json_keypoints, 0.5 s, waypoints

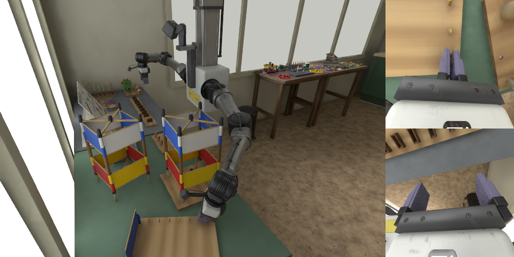R 342 -388 196, 0 0 -100, 0 -100 0, 94. L 393 811 31, 29 -18 -94, -52 -85 0, 5. Camera 619 1276 676, -33 -81 -48, -92 38 -1
{"right": {"points": [342.3, -388.0, 316.1, 342.3, -331.1, 196.1, 342.4, -445.1, 196.1]}, "left": {"points": [358.6, 832.0, 143.6, 386.9, 800.0, 30.8, 400.0, 821.4, 30.8]}}

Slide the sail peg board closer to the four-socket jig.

{"right": {"points": [342.4, -388.2, 316.1, 342.3, -331.3, 196.1, 342.5, -445.3, 196.1]}, "left": {"points": [361.4, 833.1, 143.4, 388.7, 800.6, 30.7, 400.6, 816.8, 30.7]}}
